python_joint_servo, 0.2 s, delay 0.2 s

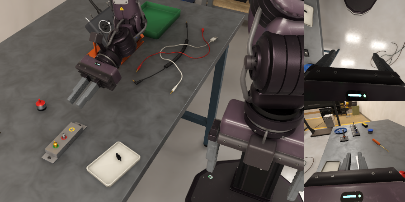R joints -14 114 -76 125 75 -18 -97, 355 -491 986, 93 -16 -34, -17 -99 0, 20. L joints 126 -4 -115 68 -79 44 158, 520 -41 1142, 0 0 -100, 0 100 0, 110. Torso joints 764. Camera 847 -52 1566, -67 -31 -68, -42 91 0
right.servo_j([-0.252, 1.984, -1.329, 2.189, 1.306, -0.315, -1.697])
right.gripper.move(0.020)
left.servo_j([2.200, -0.078, -2.016, 1.182, -1.377, 0.760, 2.762])
left.gripper.move(0.110)
torso.move(0.764)

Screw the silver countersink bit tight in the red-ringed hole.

right.servo_j([-0.253, 1.982, -1.332, 2.192, 1.309, -0.314, -1.702])
